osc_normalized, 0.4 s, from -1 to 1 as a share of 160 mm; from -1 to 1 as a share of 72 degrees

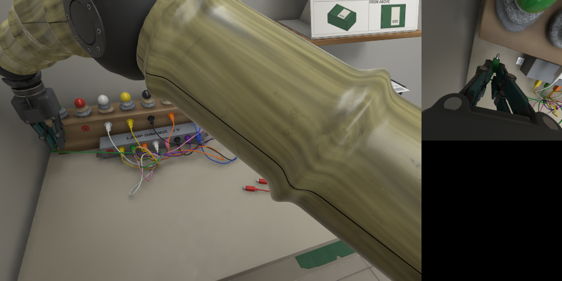R 1014 -146 905, -2 0 -100, -50 -87 1, 11. Base. Camera 371 -55 1351, 48 -58 -66, -75 -66 4

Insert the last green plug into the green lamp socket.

[0.008, -0.008, -0.012, 0.000, 0.000, 0.000, 0.99, 0.000, 0.000, 0.000]
